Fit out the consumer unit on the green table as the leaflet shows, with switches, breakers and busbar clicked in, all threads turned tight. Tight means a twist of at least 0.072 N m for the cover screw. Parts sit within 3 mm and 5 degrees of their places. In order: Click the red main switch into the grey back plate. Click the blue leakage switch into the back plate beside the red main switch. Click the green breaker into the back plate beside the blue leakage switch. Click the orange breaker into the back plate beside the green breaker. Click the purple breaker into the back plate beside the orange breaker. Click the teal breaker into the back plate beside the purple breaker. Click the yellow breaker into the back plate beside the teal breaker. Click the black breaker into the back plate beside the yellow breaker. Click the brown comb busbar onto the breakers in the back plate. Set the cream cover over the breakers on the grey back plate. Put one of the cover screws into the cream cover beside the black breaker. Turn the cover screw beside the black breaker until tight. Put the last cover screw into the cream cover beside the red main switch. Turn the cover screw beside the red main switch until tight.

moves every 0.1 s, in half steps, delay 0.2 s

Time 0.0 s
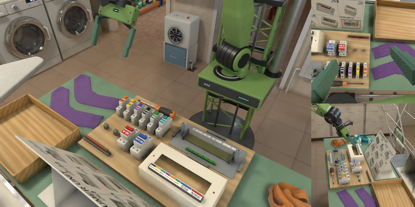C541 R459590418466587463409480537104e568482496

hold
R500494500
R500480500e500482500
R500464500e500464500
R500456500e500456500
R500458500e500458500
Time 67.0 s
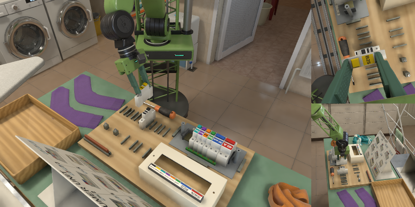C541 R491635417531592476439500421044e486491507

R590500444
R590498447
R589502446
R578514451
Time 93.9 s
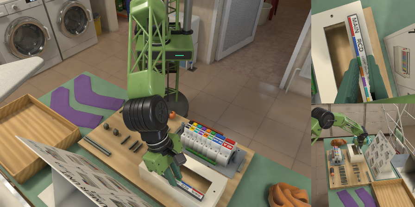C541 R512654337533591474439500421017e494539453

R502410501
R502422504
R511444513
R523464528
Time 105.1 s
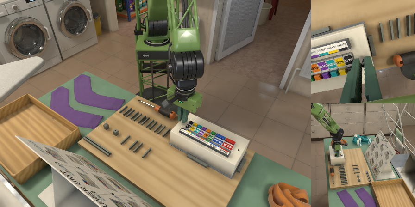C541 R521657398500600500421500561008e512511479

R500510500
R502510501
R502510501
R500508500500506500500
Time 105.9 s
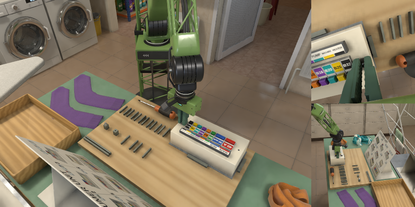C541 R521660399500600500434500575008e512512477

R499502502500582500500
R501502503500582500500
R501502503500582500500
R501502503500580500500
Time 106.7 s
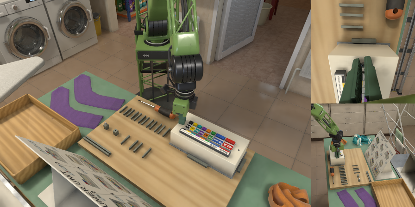C541 R521660400500600500551500586008e512512478

R503502502501578498500
R503502502500578500500
R503502502500578500500
R503502502501578498500
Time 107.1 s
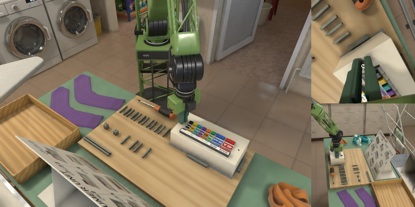C541 R521660400500600500591500541008e512512478

R504502500501576498500
R504502500500576500500
R504502500500578500500
R504502500501578498500
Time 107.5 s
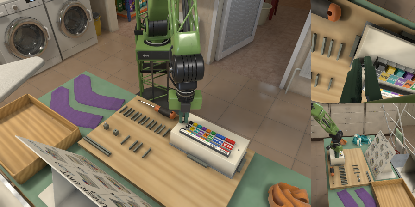C541 R522660400500600500598500482008e513512478

R504500500501556498500
R503496499500524500500
R502494501
hold
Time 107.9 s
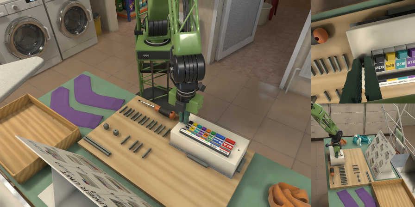C541 R522660400500600500579500439008e513512478

hold
R502496501
R501498503501498498510
R501498503501498498506
hold
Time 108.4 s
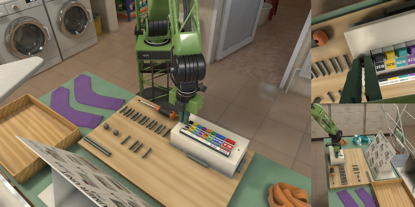C541 R522660400500600500579500438009e513512478

hold
R500500500500494500500
R499500502500468500500
R497500501500438500500
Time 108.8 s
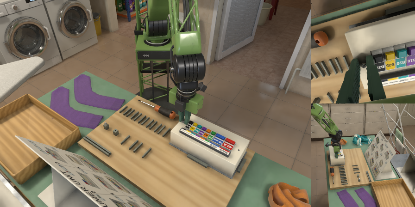C541 R522660400500600500580500440014e513512478

R496500500500424500500
R497500501500422500500
R497500501500422500500
R497500501500424500500
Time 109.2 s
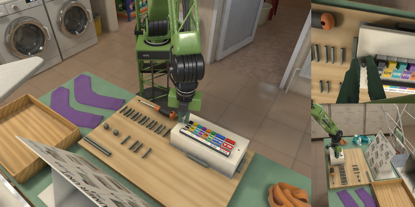C541 R522660400500600500598500482014e513512478

R496500500500424500500
R497500498500422500500
R497500498500422500500
R498500499500424500500
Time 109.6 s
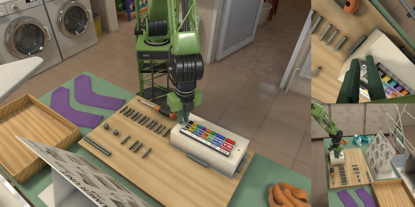C541 R521660400500600500588500547014e512512478

R498500499500422500500
R499500497500420500500
R498500496500420500500
R499500497500420500500
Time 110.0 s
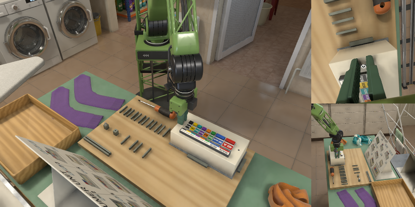C541 R520660400500600500552500585014e512512478

R499500497500418500500
R500500496500418500500
R500500496500420500500
R502500497500420500500
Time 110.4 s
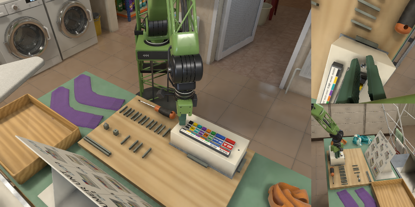C541 R520660399500600500484500599014e512512478

R502500497500418500500
R502502497500418500500
R501502498500438500500
R501500498500472500500
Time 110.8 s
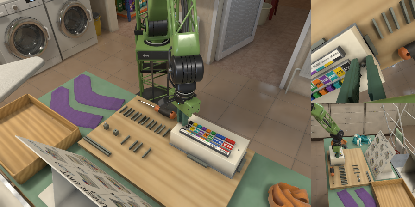C541 R520660398500600500435500576014e512512477

hold
R500500500
hold
R500500500500500500486
R501502498
R500502500500518500500
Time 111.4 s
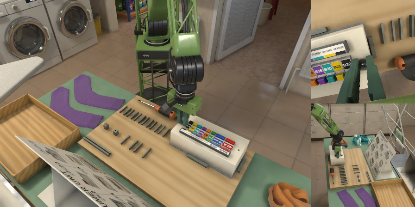C541 R521660398500600500421500561014e512513477

R499500502500552500500
R499500502500574500500
R501500503500582500500
R501500503500582500500
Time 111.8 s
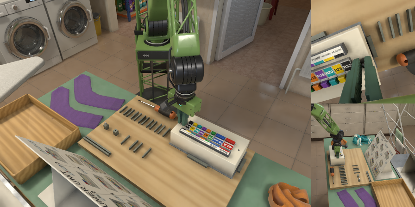C541 R520660398500600500440500580008e512513477

R501500503500580500500
R501500503500580500500
R502500504500582500500
R502500504500582500500
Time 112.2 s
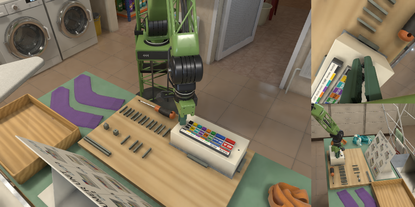C541 R520660399500600501490500600008e512512477

R503500502500580500500
R503500502500580500500
R503500502500578500500
R503500502498578499500
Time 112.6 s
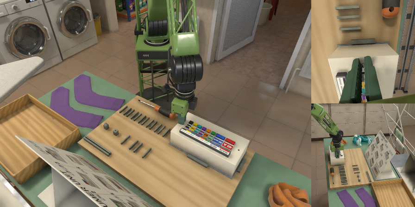C541 R520660400500600501557500582008e512512478

R504500500498578499500
R504500500500576500500
R504500500500576500500
R504500500500578500500
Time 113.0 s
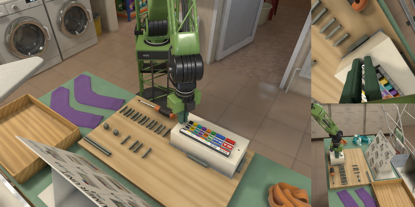C541 R521660400500600500594500535008e512512478

R505500499500578500500
R505500499498576499500
R503498499498576499500
R503498499500572500510
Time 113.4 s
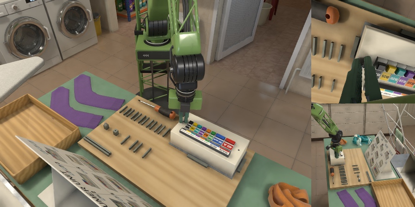C541 R522660400500600500599500483008e513512478

R502498501500544500506
R500498500
hold
R500500500500494500500
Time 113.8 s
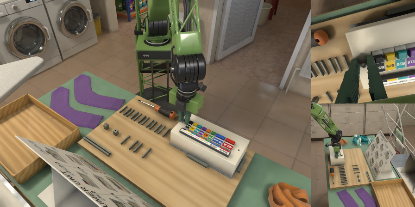C541 R522660401500600500579500439015e513512478

R499500502500468500500
R497500501500438500500
R496500500500424500500
R497500501501422498500
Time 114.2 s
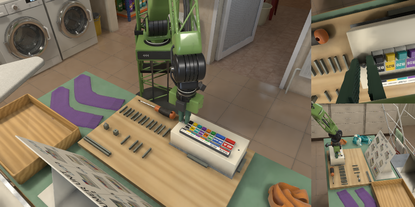C541 R522660400500600500588500453014e513511478

R497500501501424498500
R496500500500424500500
R497500501500422500500
R497500501500422500500
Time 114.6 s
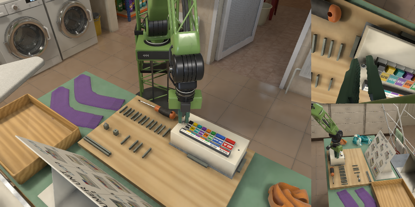C541 R521660400501600500600499504014e512512478

R497500498500422500500
R497500498500422500500
R499500497500422500500
R499500497500422500500
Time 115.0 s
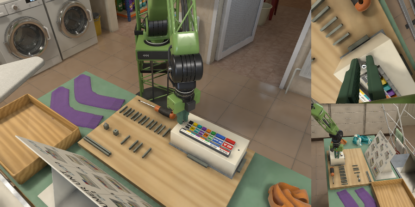C541 R521660400500600500575499566014e512512478

R499500497500420500500
R498500496500418500500
R499500497500418500500
R499502497500420500500
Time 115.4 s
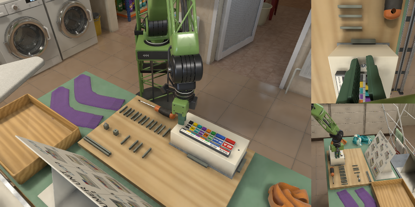C541 R520660400500600501531499595014e512512478

R502500497500420500500
R502500497500420500500
R502500497498418499500
R502502497498418499500
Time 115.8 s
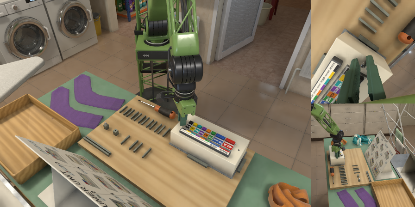C541 R520660399500600501462499593014e512512477

R501502498500438500500
R501500498500472500500
R500500500500494500500
R500500500
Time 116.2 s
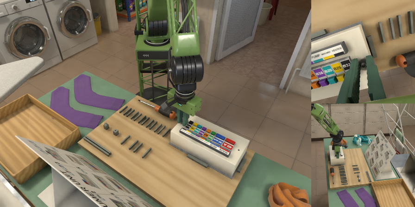C541 R521660398500600500421500562014e512513477

hold
R500500500500500500486
R501500498
R500502500500520500500
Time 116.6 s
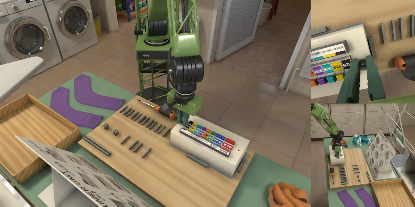C541 R521660398500600500421500561014e512513477

R500500500500552500500
R499500502500574500500
R499500502500582500500
R499500502500582500500
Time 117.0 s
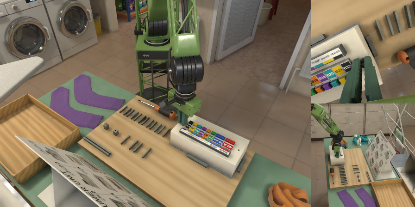C541 R521660399500600500446500584008e512513477

R501500503500580500500
R501500503500582500500
R501500503500582500500
R501500503500580500500
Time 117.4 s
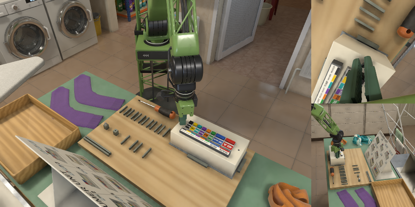C541 R520660399500600500498500600008e512512477

R502500504500580500500
R503500502500580500500
R503500502500578500500
R503500502500578500500
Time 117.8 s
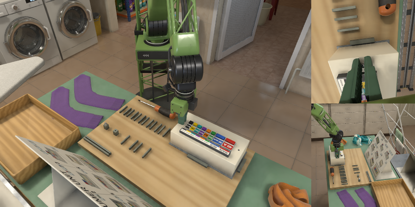C541 R521660400500600500557500582008e512512478

R503500502498578499500
R503500502498578499500
R504500500500576500500
R504500500500576500500
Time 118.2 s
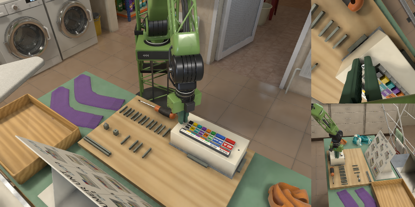C541 R521660400500600500596500528008e512512478

R504500500501578498500
R504500500501578498500
R503498499500576500500
R503498499500570500510
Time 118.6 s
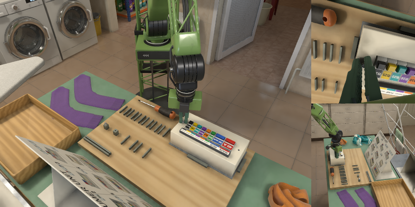C541 R522660400500600500595500469008e513512478

R502498501498544499506
hold
R500498500500502500500
R498500499500494500500
